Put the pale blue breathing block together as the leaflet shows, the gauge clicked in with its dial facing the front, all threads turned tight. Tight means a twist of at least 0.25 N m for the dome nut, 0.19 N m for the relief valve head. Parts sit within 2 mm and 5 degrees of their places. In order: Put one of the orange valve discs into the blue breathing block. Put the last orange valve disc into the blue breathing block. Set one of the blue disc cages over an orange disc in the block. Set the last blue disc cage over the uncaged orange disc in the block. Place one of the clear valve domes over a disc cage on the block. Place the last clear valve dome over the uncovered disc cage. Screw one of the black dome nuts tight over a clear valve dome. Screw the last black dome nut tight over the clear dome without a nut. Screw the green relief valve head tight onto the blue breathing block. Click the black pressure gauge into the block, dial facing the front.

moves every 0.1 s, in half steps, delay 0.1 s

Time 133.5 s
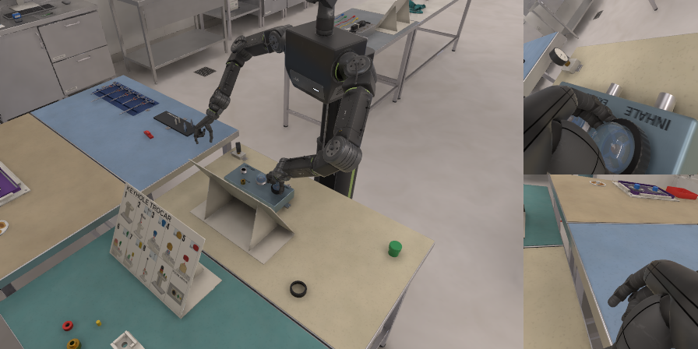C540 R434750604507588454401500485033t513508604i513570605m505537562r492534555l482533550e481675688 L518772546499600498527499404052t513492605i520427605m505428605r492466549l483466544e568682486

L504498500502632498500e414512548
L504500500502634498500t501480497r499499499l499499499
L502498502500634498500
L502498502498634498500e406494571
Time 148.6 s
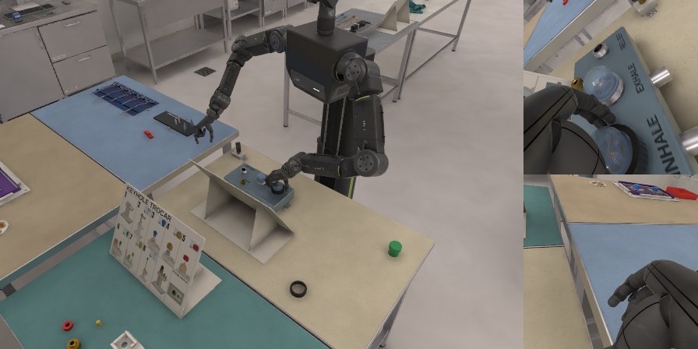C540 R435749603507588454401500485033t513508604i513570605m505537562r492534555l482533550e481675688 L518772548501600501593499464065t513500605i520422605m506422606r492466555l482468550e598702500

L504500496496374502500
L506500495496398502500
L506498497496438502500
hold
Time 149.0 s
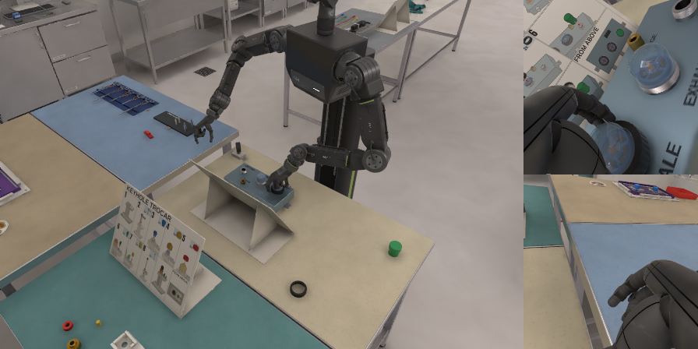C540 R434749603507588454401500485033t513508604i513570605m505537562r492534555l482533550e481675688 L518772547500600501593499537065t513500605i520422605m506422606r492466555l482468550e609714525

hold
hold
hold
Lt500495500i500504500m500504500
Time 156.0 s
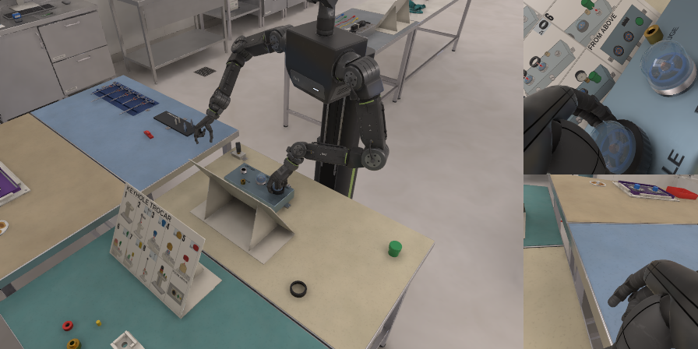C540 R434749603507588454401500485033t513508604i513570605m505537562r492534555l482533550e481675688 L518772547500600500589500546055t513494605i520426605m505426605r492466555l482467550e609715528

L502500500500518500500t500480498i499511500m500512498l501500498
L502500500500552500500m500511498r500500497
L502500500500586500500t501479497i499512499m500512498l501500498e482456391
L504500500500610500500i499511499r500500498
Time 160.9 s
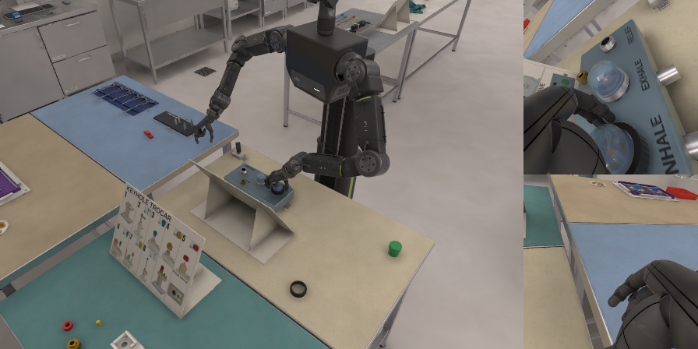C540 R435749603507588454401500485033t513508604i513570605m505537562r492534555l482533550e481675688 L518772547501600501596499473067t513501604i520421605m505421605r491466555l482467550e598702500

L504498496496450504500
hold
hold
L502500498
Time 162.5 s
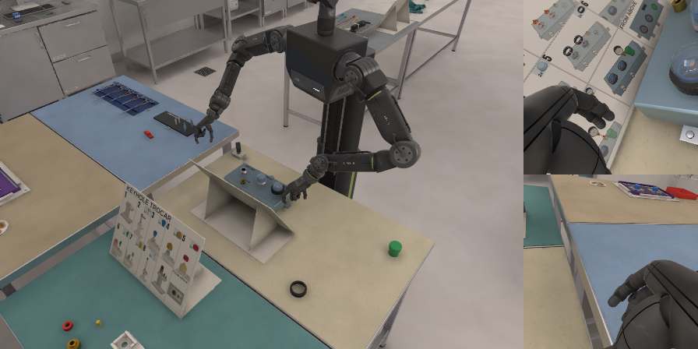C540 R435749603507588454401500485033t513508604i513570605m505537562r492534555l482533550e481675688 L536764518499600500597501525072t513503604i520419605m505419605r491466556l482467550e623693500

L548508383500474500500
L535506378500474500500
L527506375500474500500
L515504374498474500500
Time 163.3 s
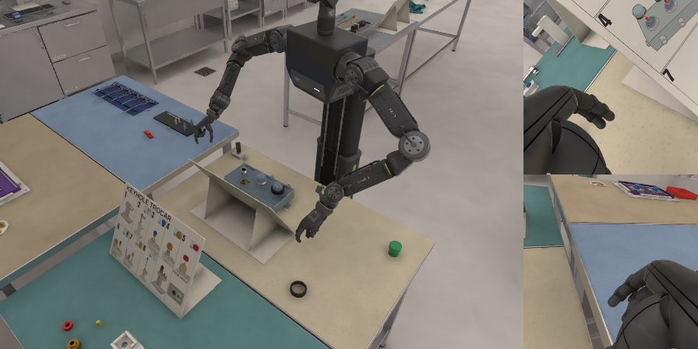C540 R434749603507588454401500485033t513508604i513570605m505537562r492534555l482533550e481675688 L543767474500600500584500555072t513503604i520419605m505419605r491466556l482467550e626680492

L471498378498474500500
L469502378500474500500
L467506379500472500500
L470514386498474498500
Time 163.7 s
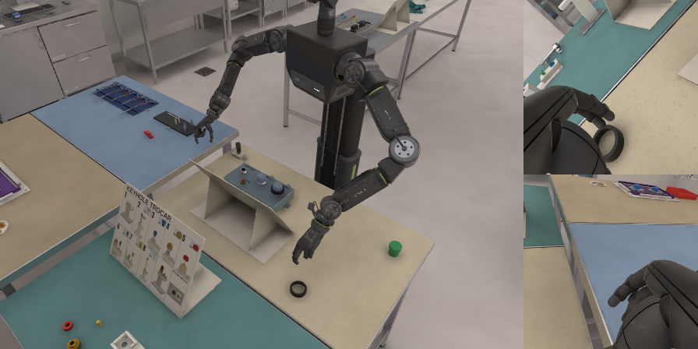C540 R435749603507588454401500485033t513508604i513570605m505537562r492534555l482533550e481675688 L538767451500600501574500568072t513503604i520419605m505419605r491466556l482467550e617682489

L472524396498480498500
L479532426498488500500
L488536457
L494528482
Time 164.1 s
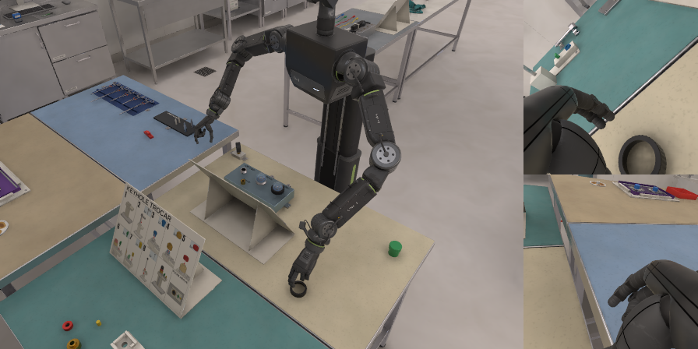C540 R434749603507589454401500485033t513508604i513570605m505537562r492534555l482533550e481675688 L533772434500600501565499576072t513503604i520419605m505419605r491466556l482467550e602687487

hold
hold
hold
hold
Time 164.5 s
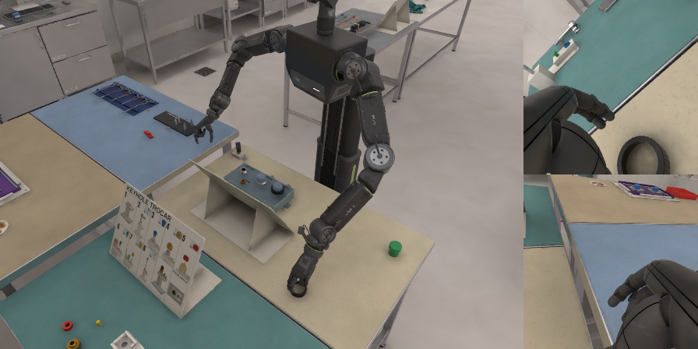C540 R435749603507588454401500485033t513508604i513570605m505537562r492534555l482533550e481675688 L533774432500600500565500576072t513503604i520419605m505419605r491466556l482467550e598689488

L502516504
L504530504500500498500
L504542504
L504542502
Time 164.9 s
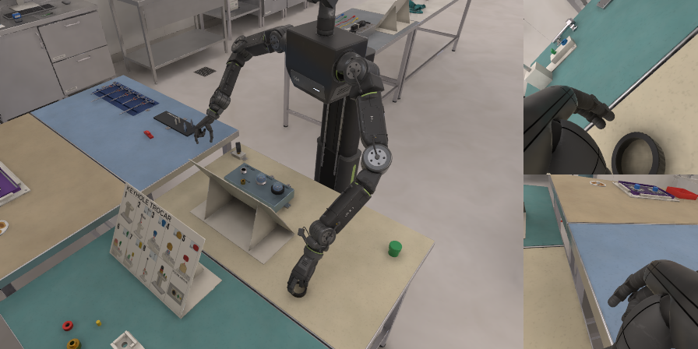C540 R435749603507588454401500485033t513508604i513570605m505537562r492534555l482533550e481675688 L533778433500600500565500576072t513503604i520419605m505419605r491466556l482467550e596691489

L502540502
L500530502
L500518502498498500500
L502508502
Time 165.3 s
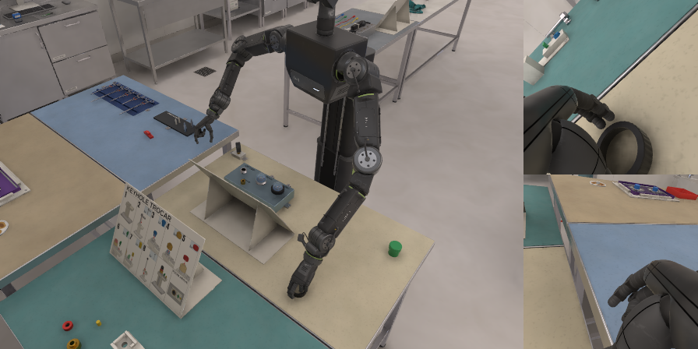C540 R434749603507588454401500485033t513508604i513570605m505537562r492534555l482533550e481675688 L533785433500600500565499576072t513503604i520419605m505419605r491466556l482467550e590694491

hold
hold
hold
Lt500495500i500505500m500505500
hold
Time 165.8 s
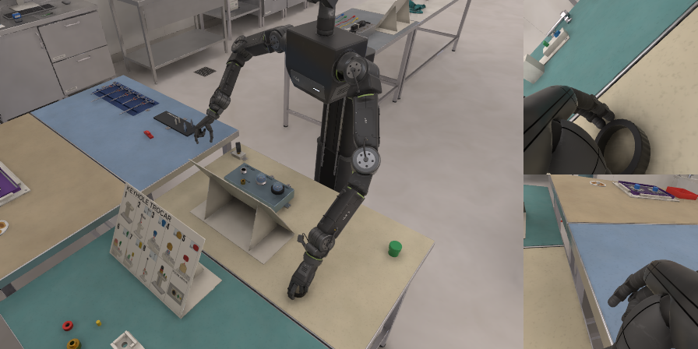C540 R435749603507588454401500485033t513508604i513570605m505537562r492534555l482533550e481675688 L533786433500600500564500576071t513503604i520419605m505419605r491466556l482467550e589695492

Lt500495500i500504500m500505500
Lt500495500i500504500m500505500
Lt500495500i500505500m500505500
Lt500495500m500505500
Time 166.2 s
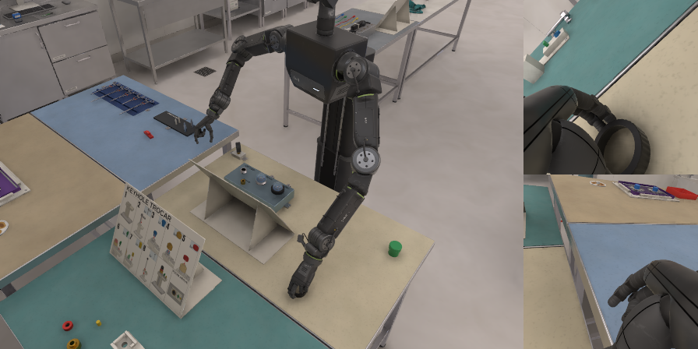C540 R434749603507588454401500485033t513508604i513570605m505537562r492534555l482533550e481675688 L533786433500600500564500576058t513496605i520425605m505426605r491466556l482467550e589695492

Lt500499500i500505500m500502500
Lt500497500i500501500
Lt500488500i500504500m500505499r500500498l500500499
Lt501480499i500507500m500509499l501500498
Lt501478497i499510499m500510498r500500497
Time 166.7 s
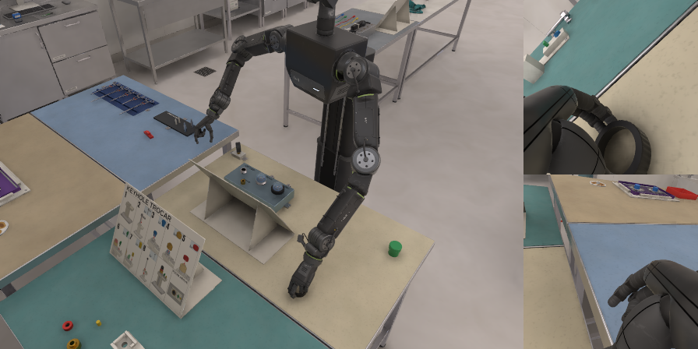C540 R434749603507588454401500485033t513508604i513570605m505537562r492534555l482533550e481675688 L533786433500600500564500576053t513494605i520428605m505428605r491466555l482467549e589695492

Li499511499m500511498l501500498
Lm500512498r500500498l501500498
Lr500500498l500500498
Lr500500498l500500498
hold
Lm500511498r500500498l500499498
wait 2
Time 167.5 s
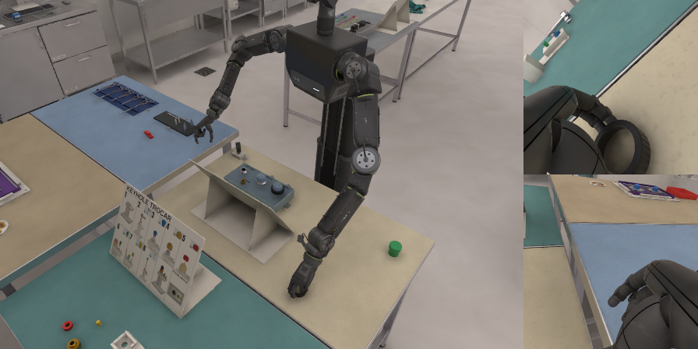C540 R434749603507588454401500485033t513508604i513570605m505537562r492534555l482533550e481675688 L533786433500600500564500576052t513493604i520428605m505428605r492467549l482466544e589695492

Lr500499499l500499499
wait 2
L502474502r500499499
L502448504e546474480
L505416506e570458472
L507396511500502500500
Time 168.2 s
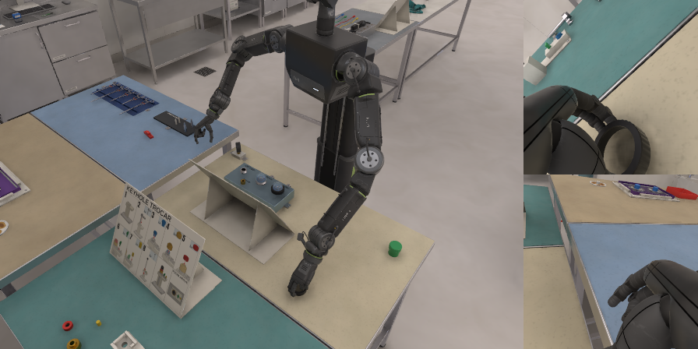C540 R434749603507588454401500485033t513508604i513570605m505537562r492534555l482533550e481675688 L533782433501600500564500576052t513493604i520428605m505428605r492465548l482465543e593693490

L516386527500506500500
L526386546502512500500
L534396565502516500500
L537408579502520500500
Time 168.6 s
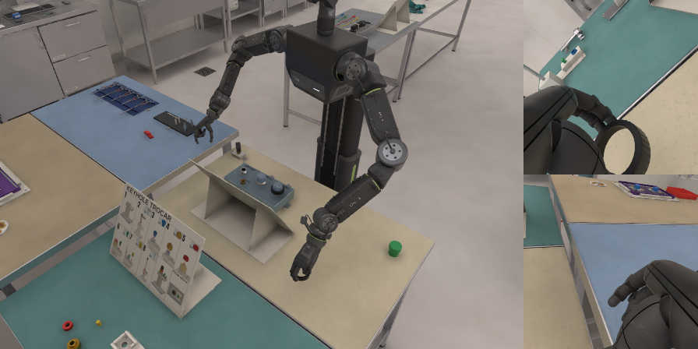C540 R435749603507588454401500485033t513508604i513570605m505537562r492534555l482533550e481675688 L535763436501600499567501574052t513493604i520428605m505428605r492465548l482465543e609682485

L533424593502520500500
L520438607502522500500
L501456618504522500500
L485472624504524500500
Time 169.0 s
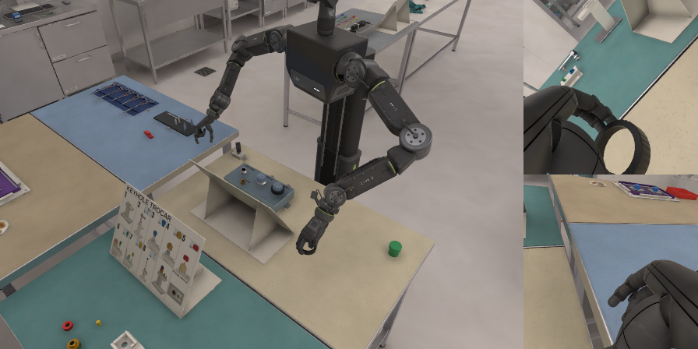C540 R435749603507588454401500485033t513508604i513570605m505537562r492534555l482533550e481675688 L541748452500600498575501566052t513493604i520428605m505428605r492465548l482465543e622668484

L473488625504526500500t502479497r500499499
L465498624502526500500
L459506622502524500500
L455510619502522500500e475552508
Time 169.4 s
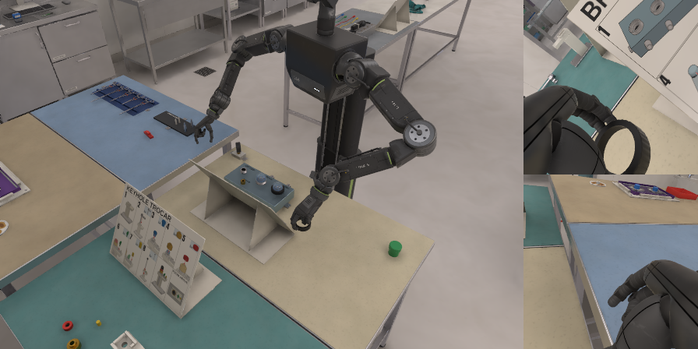C540 R434749603507588454401500485033t513508604i513570605m505537562r492534555l482533550e481675688 L537745474501600499584500554052t513493604i520428605m505428605r492464547l482465543e624668485

L452512617502522500500
L452512617500522500500
L450514617500522502500
L450514617502520502500
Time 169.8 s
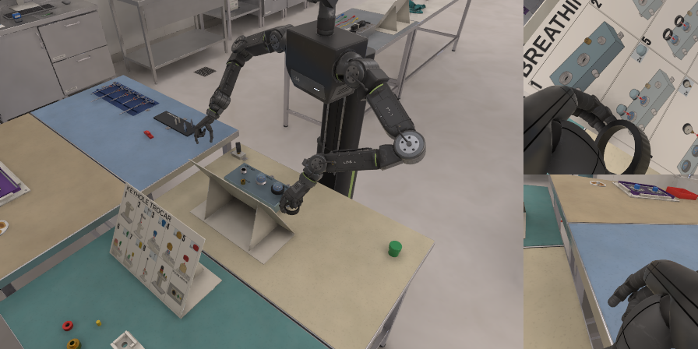C540 R434749603507588454401500485033t513508604i513570605m505537562r492534555l482533550e481675688 L528747495501600499591499542052t513493604i520428605m505428605r492464547l482465543e619679488

L450514617502520500500
L452514617502520500500
L452514617500522500500
L452514615500522502500e435564540
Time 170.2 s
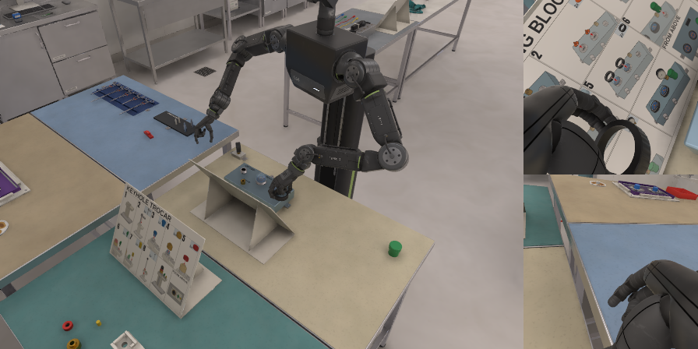C540 R434749603507588454401500485033t513508604i513570605m505537562r492534555l482533550e481675688 L519750516501600500595499530052t513493604i520428605m505428605r492464547l482465543e610693494

L452514615500520502500e430558543
L452514615500520500500
L452514615500522500500
L452518615502524500500
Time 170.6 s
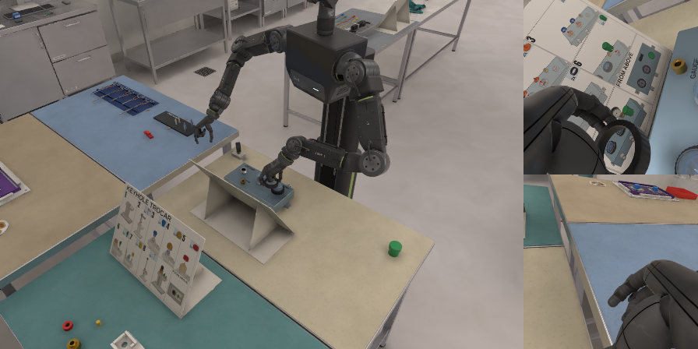C540 R434749603507588454401500485033t513508604i513570605m505537562r492534555l482533550e481675688 L510753537500600499598500517052t513493604i520428605m505428605r492464547l482465543e598704502

L454522609502522502500
L459528598502518502500
L472532571
L486530543500506500500
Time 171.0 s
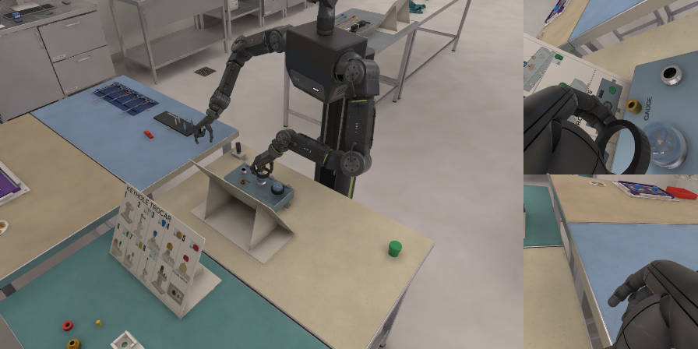C540 R434749603507588454401500485033t513508604i513570605m505537562r492534555l482533550e481675688 L502757557501600500600499504052t513493604i520428605m505428605r492464547l482465543e586712513

L496520518
hold
hold
hold
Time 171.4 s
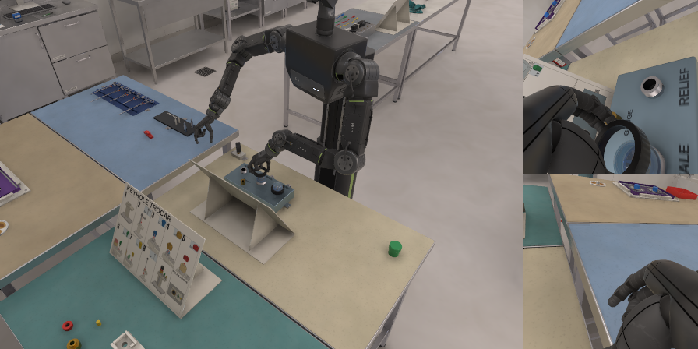C540 R434749603507588454401500485033t513508604i513570605m505537562r492534555l482533550e481675688 L499761563501600500600499501052t513493604i520428605m505428605r492464547l482465543e583714517

hold
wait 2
L504500498
hold
L504500498
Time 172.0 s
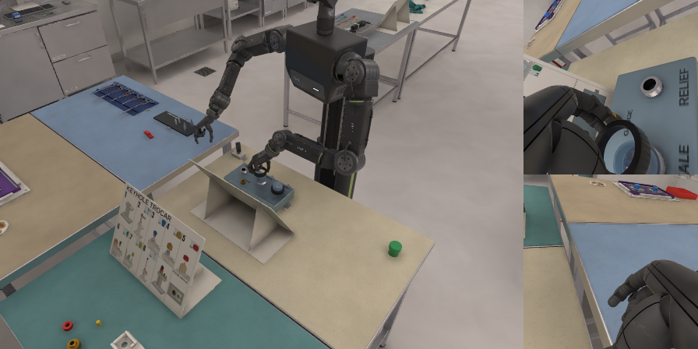C540 R434749603507588454401500485033t513508604i513570605m505537562r492534555l482533550e481675688 L499761563501600500600499501052t513493604i520428605m505428605r492464547l482465543e583714517

Lt500479497
hold
hold
L506512497
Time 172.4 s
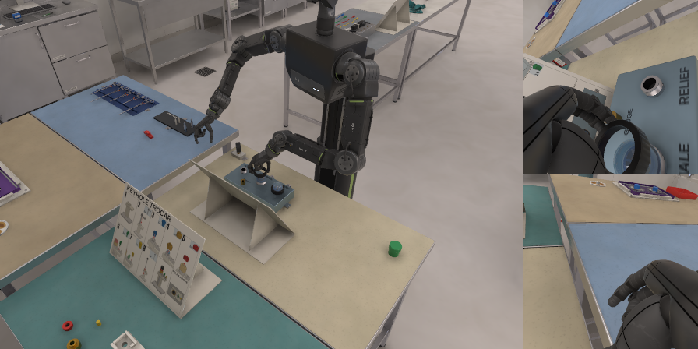C540 R434749603507588454401500485033t513508604i513570605m505537562r492534555l482533550e481675688 L499762563501600500600499501052t513493604i520428605m505428605r492464547l482465543e583714517

L508524495
L508532495
L504530498500496500500e500502504
L504524500500482500500
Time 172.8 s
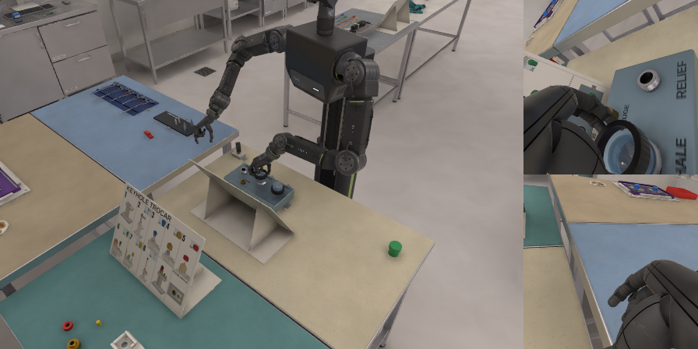C540 R434749603507588454401500485033t513508604i513570605m505537562r492534555l482533550e481675688 L500765562501600500600499501052t513493604i520428605m505428605r492464547l482465543e584714518

L502514500500468502500
L502508502500458502500
L502506500500454500500
L502504500500452500500
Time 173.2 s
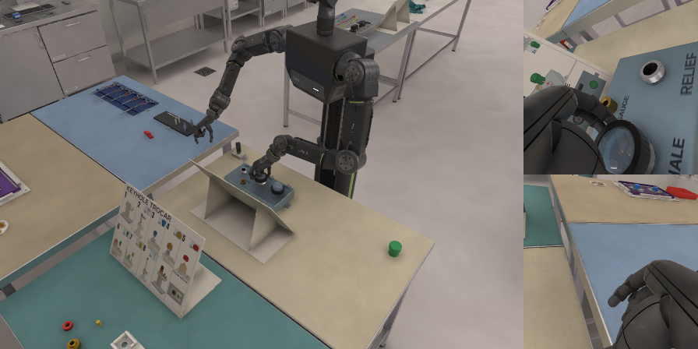C540 R434749603507588454401500485033t513508604i513570605m505537562r492534555l482533550e481675688 L500769562500600500599500517052t513493604i520428605m505428605r492464547l482465543e585716523

L502504500500452500500
L504506500498452500500e497512553
L504506500498454500500
L504508500498468500500t502479497
